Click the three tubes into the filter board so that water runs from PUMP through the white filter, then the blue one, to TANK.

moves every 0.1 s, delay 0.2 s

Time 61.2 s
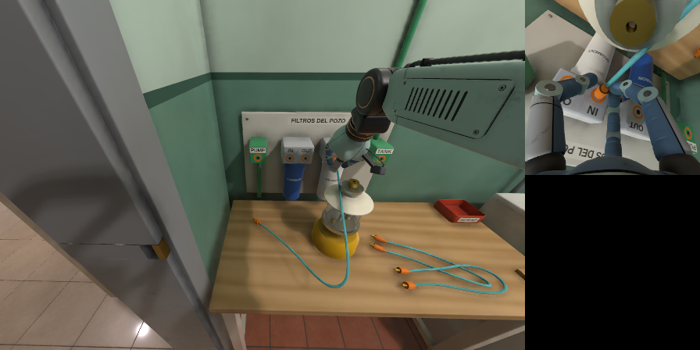C535 R556568362501587549400500502016t500469645i505502644m492508646e555515244

hold
R500502500
R500503500
hold
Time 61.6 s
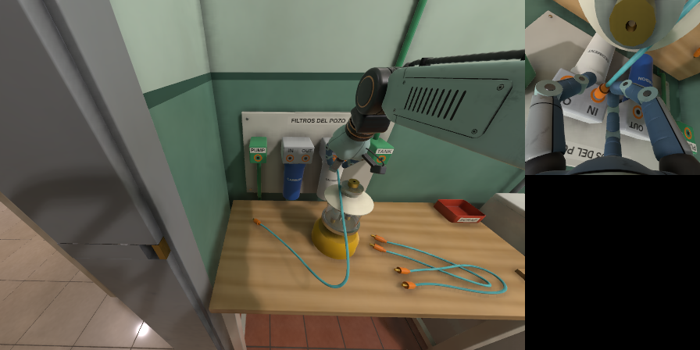C535 R556568362501587549400500502017t500467646i505502645m491506647e556515245

R500501500t500499500
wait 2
Rt500508501
Rt500506502
Rt500513498
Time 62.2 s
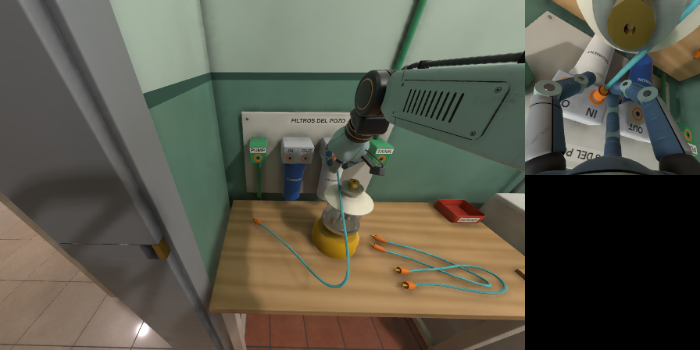C535 R555569362501587549400500502018t500466646i505502644m491506647e556515245

Rt500515496
Rt500515495
Rt500513495
Rt500513495i499499499m502496499
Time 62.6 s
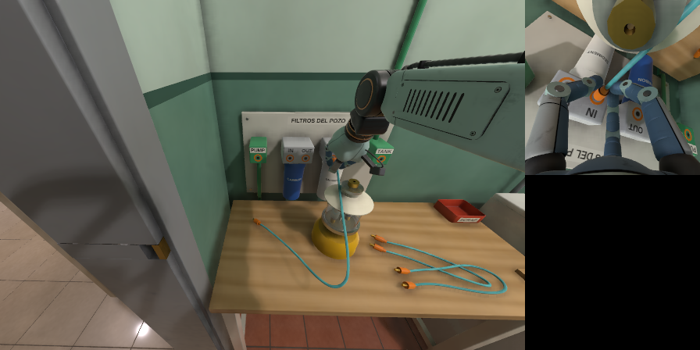C535 R555569362501587549400500502009t500479646i504502644m491506647e556515245

Rt500513494i499497498m502493498
Rt500514494i498495498m504490497
Ri498492497m505488495
Ri498490497m506488495
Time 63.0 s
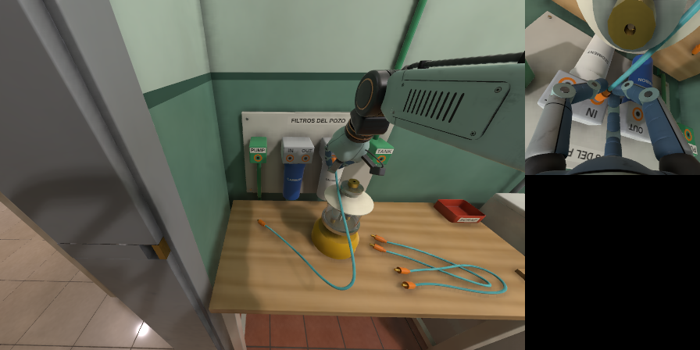C535 R555569362501587549400500502007t500485645i504505645m490508648e555515245

Rt500513493i497489496
hold
hold
R501499501
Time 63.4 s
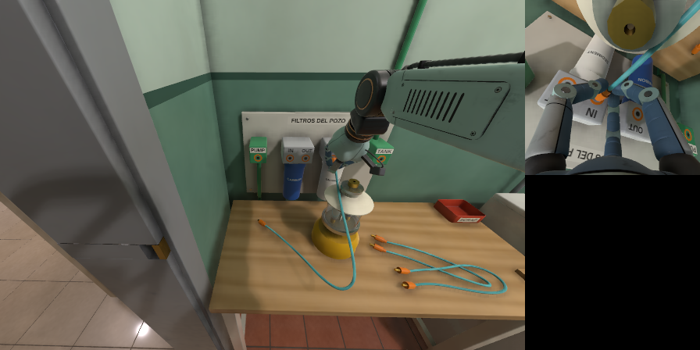C535 R555569362501587549400500502006t500485645i504504645m491508648e556515245

R503499501
R503499502
R502499504
R502499505i499497499
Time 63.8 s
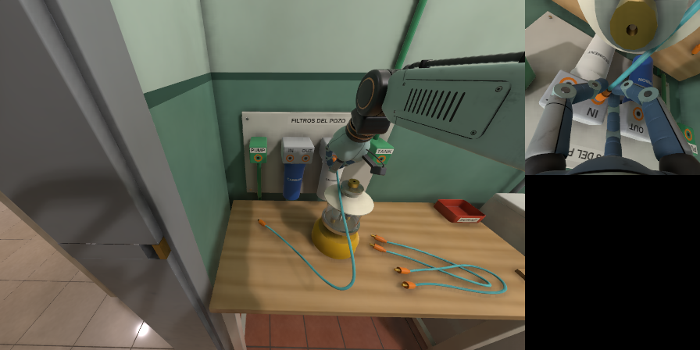C535 R556569362501587549400500502006t500485645i504504645m491508648e556515245

R501500506i498496499
Ri497495498m503488496
Ri496493496
R501500504i494491494m502487496
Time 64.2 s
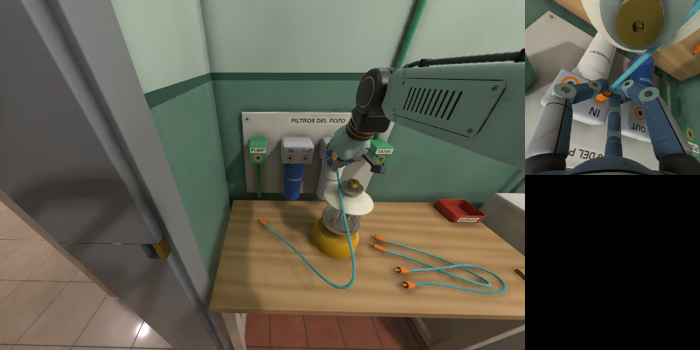C535 R556568363501588548400500502006t500485644i505504645m493509647e556515246

Ri494490494m501490498
hold
hold
hold
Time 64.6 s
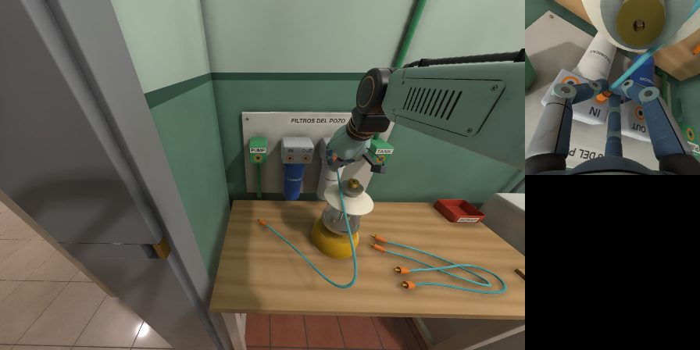C535 R556568363501588548400500502006t500485644i505504645m493509647e556515246

hold
hold
R501501504
R502502505
hold
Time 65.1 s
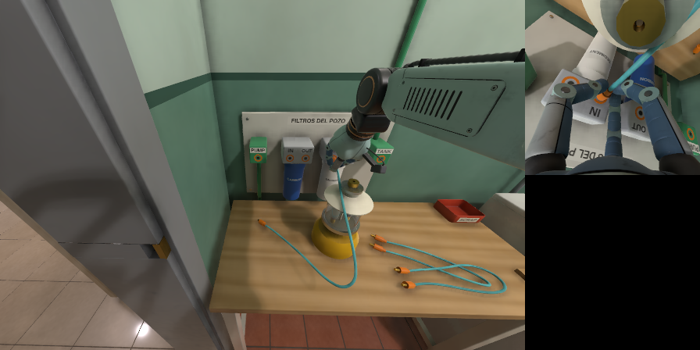C535 R556568363501587548400500502006t500485644i505504645m493509647e556515246

hold
R501501506
R501501508
R500501509
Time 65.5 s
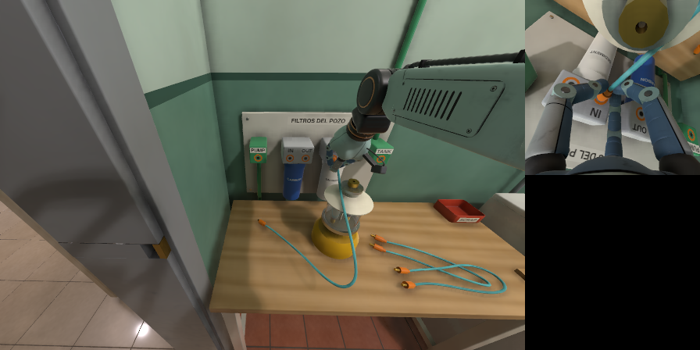C535 R557568363501587548400500502006t500485644i505504645m493509647e556515246

R500501510
R500501510
R501500508
hold
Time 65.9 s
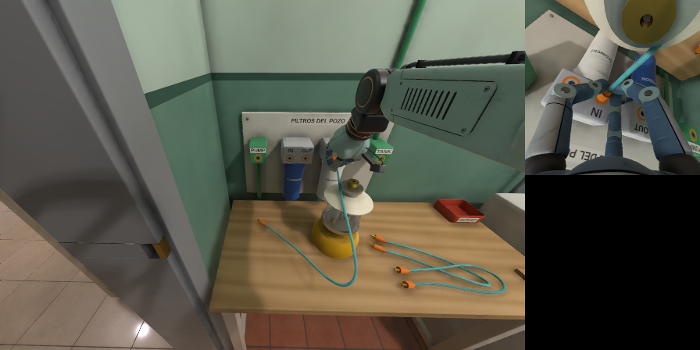C535 R557569365501588548400500502006t500486644i506503645m494509647e556516248

Ri497498499
Rt500510495i495497498m500491499
Ri492496497
R500500506i492495495
R500500503i491494494
R500500499m500490498
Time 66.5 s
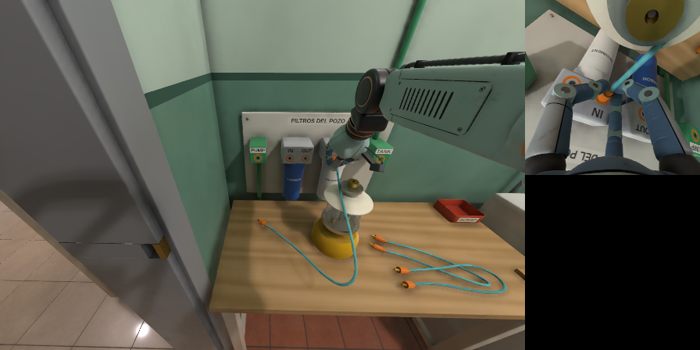C535 R557569365501588548400500502006t500486644i506504646m494510648e556516249

R499500497
R499499496
R499499496
Ri500497498
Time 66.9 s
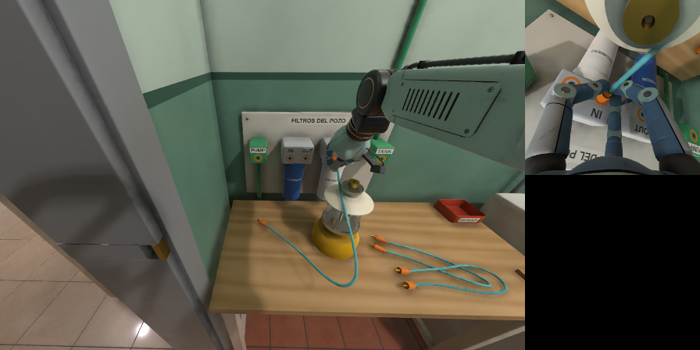C535 R557569364501587549400500502005t500486644i504504645m492509648e556516246

Ri501496498m503491497
Rt500510495i502495498
Rt500494499i501493497m500495498
R500499498t500495498i500492497m497493498
Rt500494498i498492497m497492498
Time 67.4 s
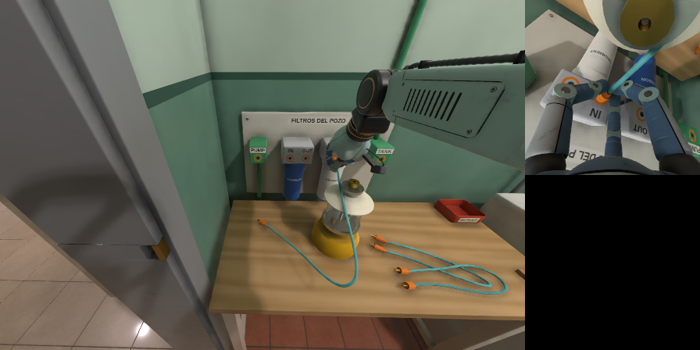C535 R557569363501587549400500501006t500486644i505504645m491509649e556515246

Rt500494499i497494498m498492498
Rt500491501i496497499m501491497
Rt500488502i496500499m503490496
Rt500492502i496503499m505490495
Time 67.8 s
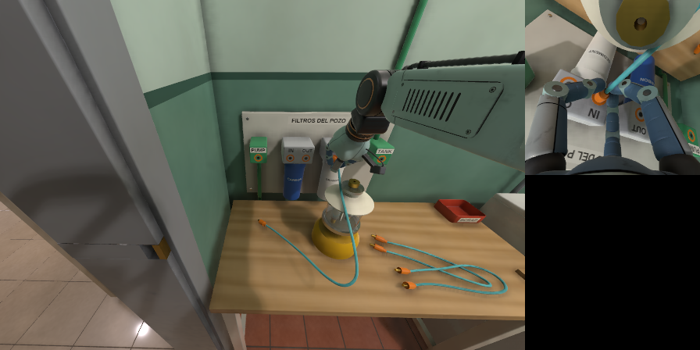C535 R556569363501587549400500501009t500479642i504499643m489506647e556515246

hold
hold
Ri502501500m503499499
Rm505498498
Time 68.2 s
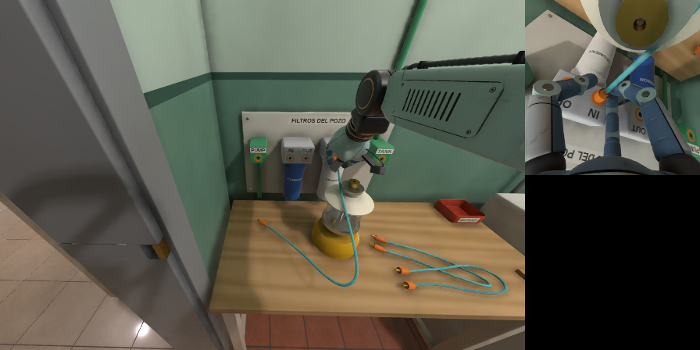C535 R556569363501587548400500501015t500469644i502501644m489506647e556515246

Rm507496498
Rm506494497
R500498497m506491496
R497492487m505489495
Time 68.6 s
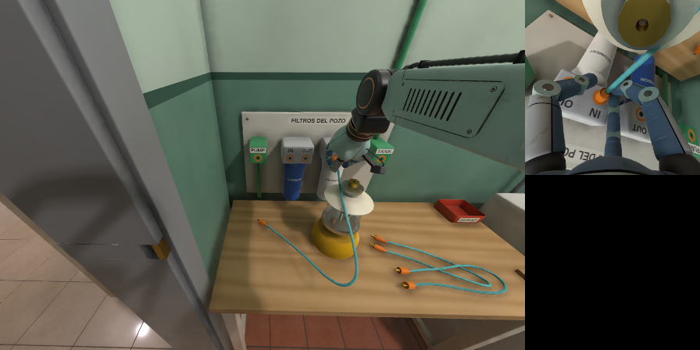C535 R556569363501587549400500501017t500469644i504503644m491508648e556515246

R490486476500499500500m504489495
R476488469499494500500t500498501m501497498
R462497469497489500500t500497502m499504501
R453511478495483499500t500497502m499506502
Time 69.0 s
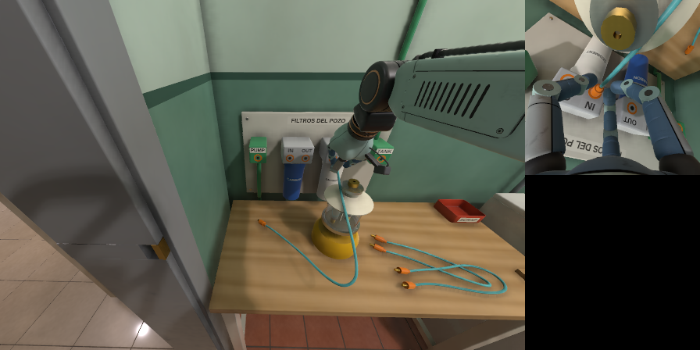C535 R553565357500587549400500500014t500468644i506502644m493498644e555514241

R449523489495479499500m499505502
R449532497495478499500t500499501m500503501
R451536501495479498500
R453541504495480498500
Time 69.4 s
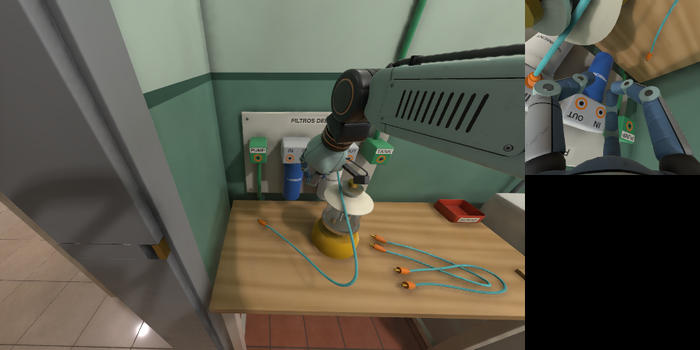C535 R533571348490590542403501474018t500465646i505503644m491503647e556513236

R456544505496481499500
R461547506497484499500
R467548506498487499500
R476545504499492499500
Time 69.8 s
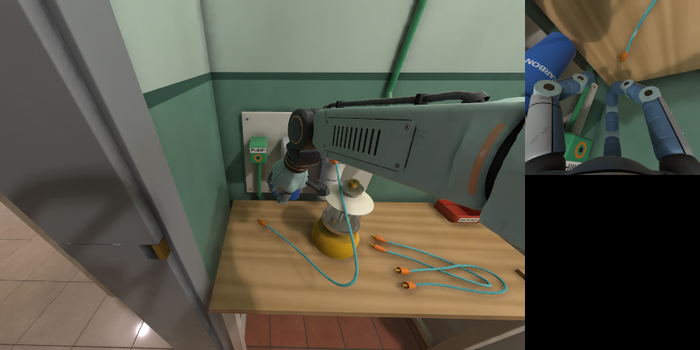C535 R513589349482593532415502447018t500465647i505503644m491504647e553516247

R484540502
R491533501500499500500
R496524501
R499513500
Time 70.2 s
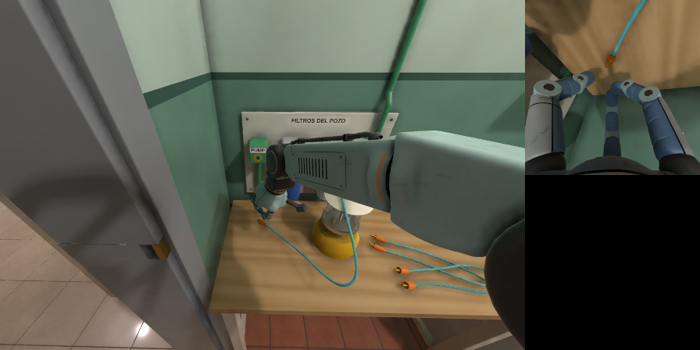C535 R503608351480594528421502439018t500465647i505503644m491504647e548520257

R500504500
hold
hold
R498511505501500502500
R495522508501501503500
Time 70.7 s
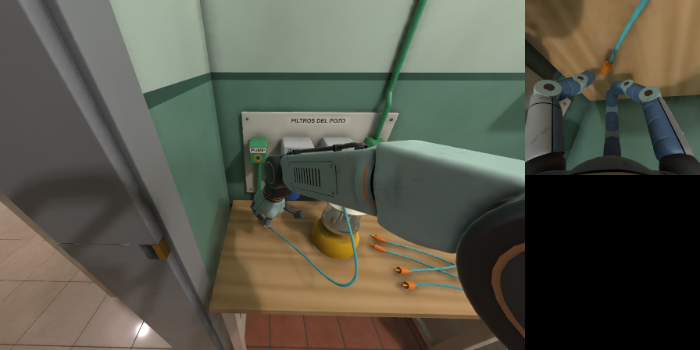C535 R502613351480594528421502439018t500465647i505503644m491504647e547521259

R495526508501501502500
R497523504
R499519502
R500514501
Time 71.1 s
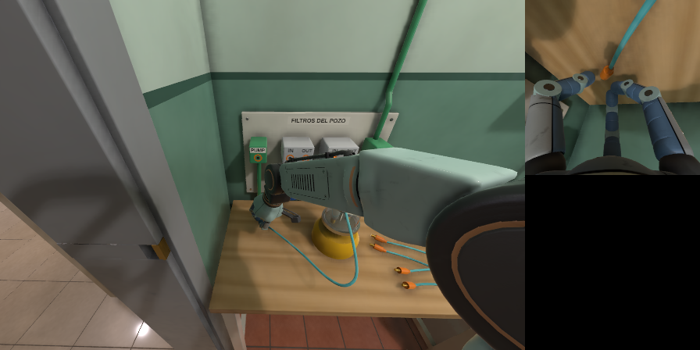C535 R501620353478593530420500440018t500465647i505503644m491504647e546523263

R500507500
hold
hold
R500500500
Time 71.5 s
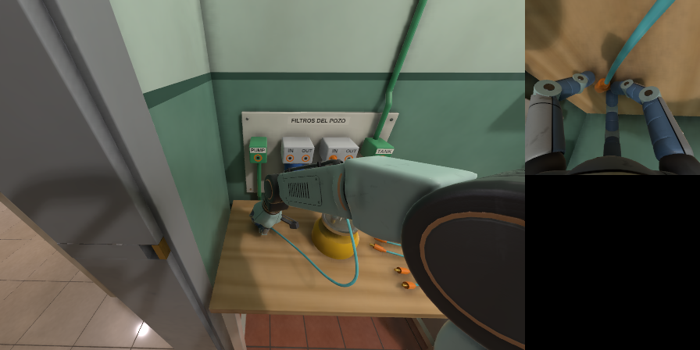C535 R501626354478593530420500440018t500465647i505503644m491504647e545525266

hold
R501499499
R502499498
R501499498
hold
R500500500
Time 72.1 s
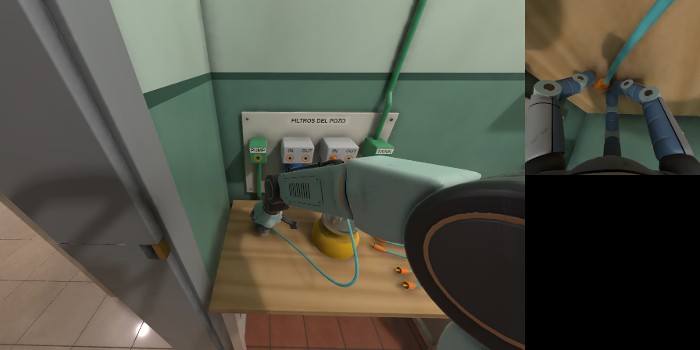C535 R501626354478593530420501440018t500465647i505503644m491504647e545525266

hold
Rt500509500
Rt500506502
Rt500513498
Rt500514496
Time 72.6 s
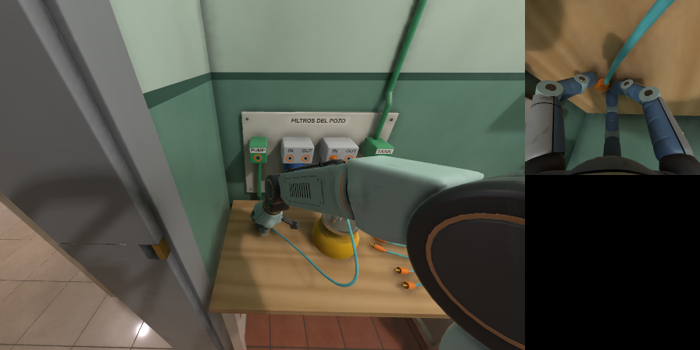C535 R501626353478593530420501440016t500469647i505503644m491504647e545525265

Rt500516494i498499500
Rt500516493i497496499
Rt500516493i496492498m501499499
Rt500515493i497489497m502497498
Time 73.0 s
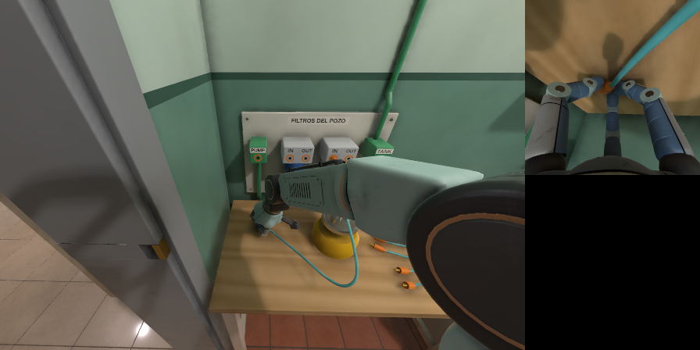C535 R501626353478593530420501440012t500479646i505507646m491506648e545525265

Ri495488495m503494497
Rm504492496
Rm505489495
hold
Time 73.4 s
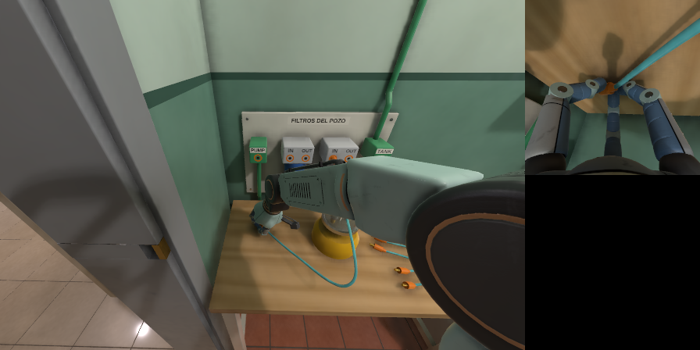C535 R501626353478593530420500440011t500482645i505508647m490508648e545525265

hold
Rm503497498
Rm505495497
Rt500493499m507494497
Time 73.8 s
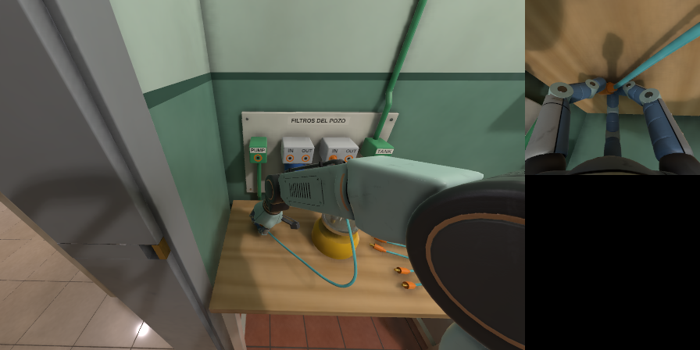C535 R501626353478593530420500440011t500482645i505508646m489507647e545525265

Rt500495498m507492496
Rt500495498m507492496
Rt500494498i495492495m503498498
Rt500493498i495493495m501502500
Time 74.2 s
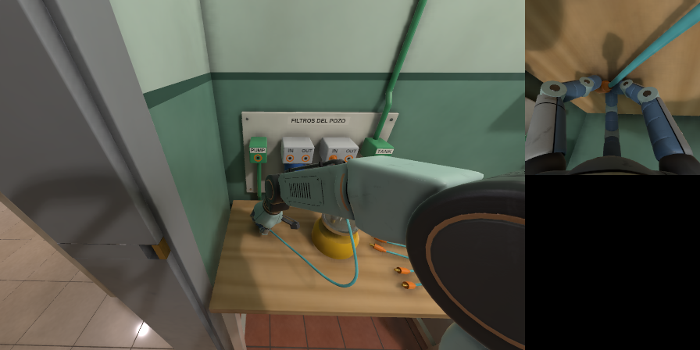C535 R501626353478593530420500440011t500474644i505502645m492502646e545525265

Rt500495499i495493495m500504501
Rt500500501m500504501
Rt500506502
Ri499498500
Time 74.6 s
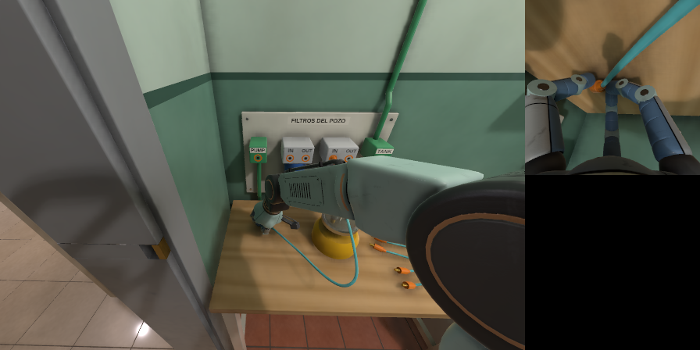C535 R501626353478593530420500440017t500465643i503495642m492504647e545525265

Ri500498500
hold
hold
R499500500
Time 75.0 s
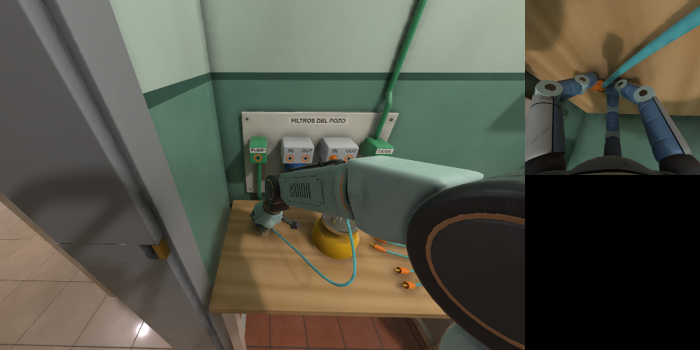C535 R501626353478593530420501440015t500468646i502495642m492505647e545525265

R498500501
R498501502
R499501503
hold
hold
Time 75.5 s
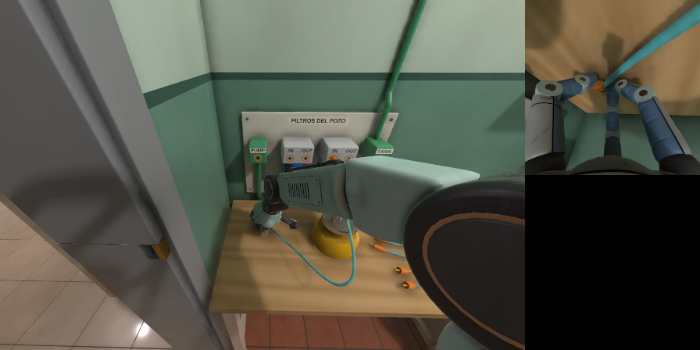C535 R500626354478593530420500440015t500468646i502495642m492505647e545525266

hold
Rt500505503
hold
hold
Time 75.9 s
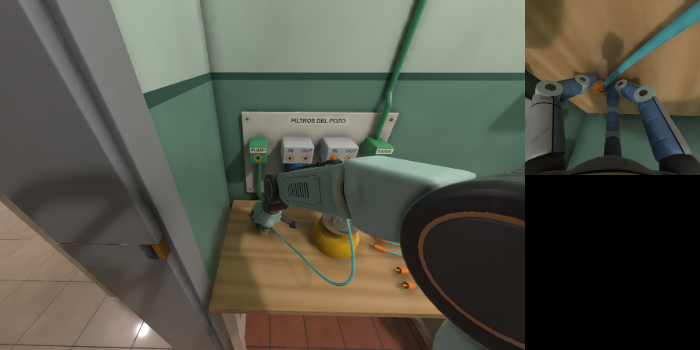C535 R500626354478593530420500440015t500468646i502495642m492505647e545525266

hold
hold
Rt500503499i500498500
hold
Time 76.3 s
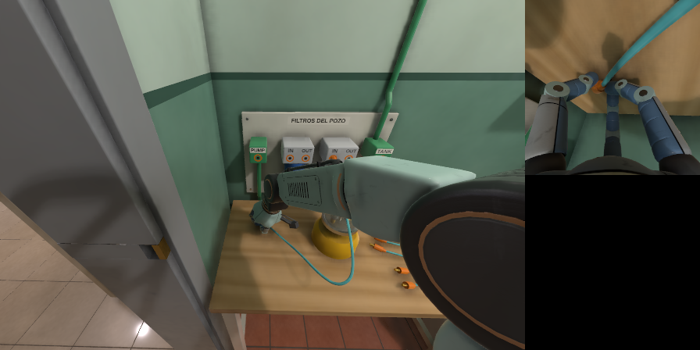C535 R500626354478593530420501440014t500469650i502495642m492505647e545525266

hold
hold
hold
Rt500492499i505503504
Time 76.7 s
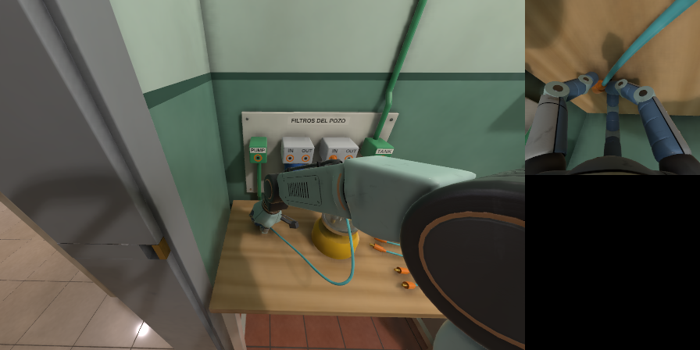C535 R500626354478593530420501440015t500469649i502496643m492505647e545525266

Rt500494498i507504504
Rt500495498i508505505
Rt500494499i504505503
Rt500498500i500504501
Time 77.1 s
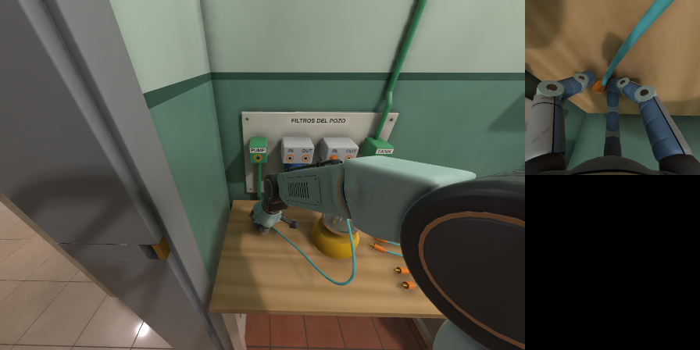C535 R500626354478593530420501440020t500464648i507498646m492505647e545525266

Rt500501500i497504499
Ri496504499
Ri498502499
Ri500500499
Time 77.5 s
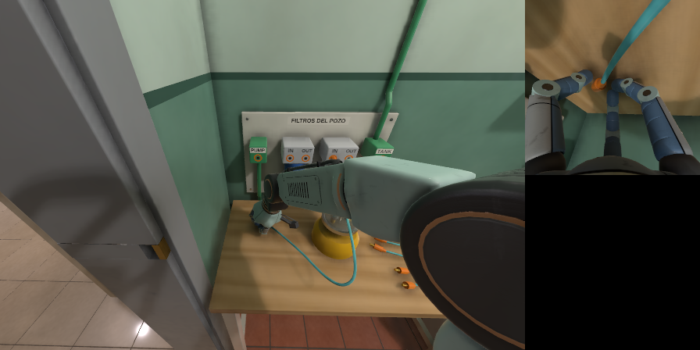C535 R500626354478593530420501440021t500462648i507503647m492505647e545525266

Rt500501499i501499500
hold
hold
hold
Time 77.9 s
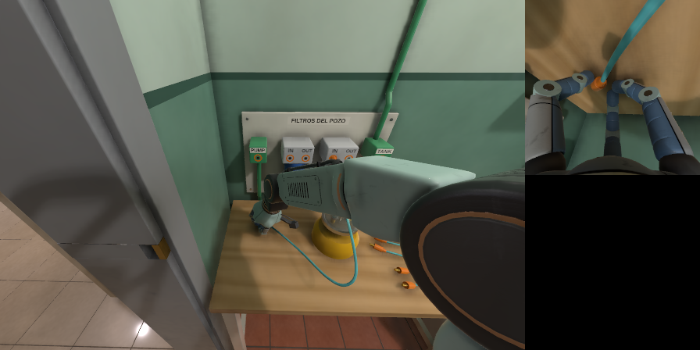C535 R500626354478593530420501440020t500464647i507504646m492505647e545525266

hold
R501499501
R502498503
R502498504
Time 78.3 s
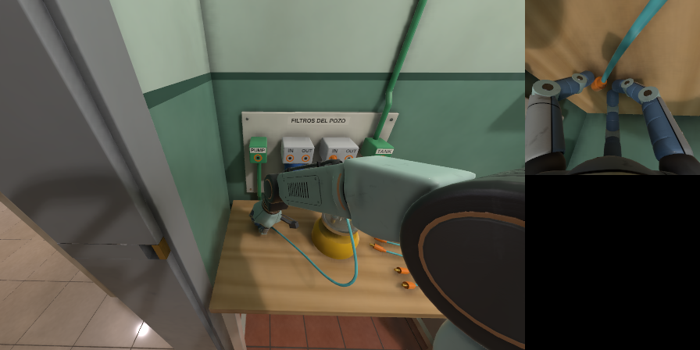C535 R500626354478593530420501440020t500464647i507504647m492505647e545525266

R501500503
R501501502
hold
hold
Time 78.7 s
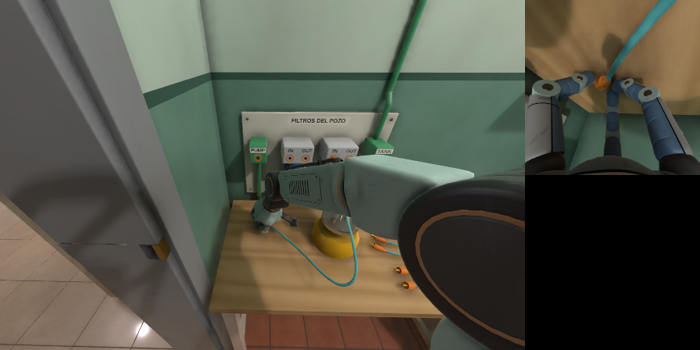C535 R501626356478593530420500440020t500464647i507504647m492505647e545526267

hold
Ri496499497
hold
Ri497499498
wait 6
Rt500505503
Rt500508501
Rt500514497
Rt500516495
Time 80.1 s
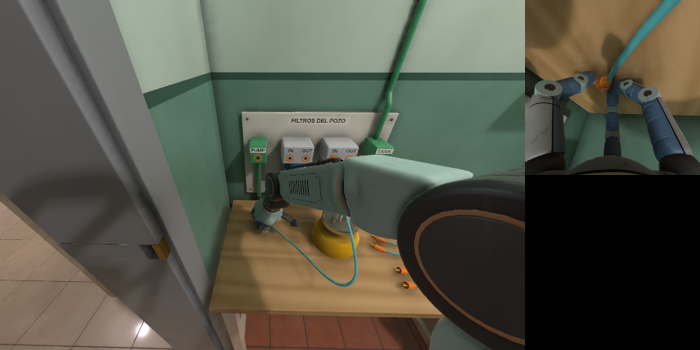C535 R501626356478593530420501440017t500466648i505503645m491505647e545526267

Rt500515495
Rt500514496i497497498
Rt500513495i495492496
Rt500514495i495488494m500498499
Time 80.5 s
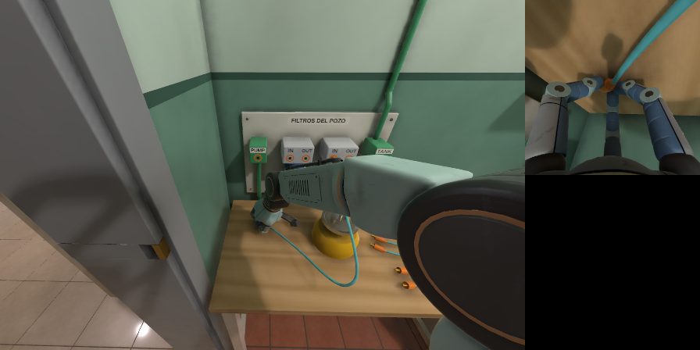C535 R501626356478593530420500440012t500479646i506507646m491506647e545526267

Rt500514494i495488494m501496498
Rm501494497
Ri496490496m502493497
hold
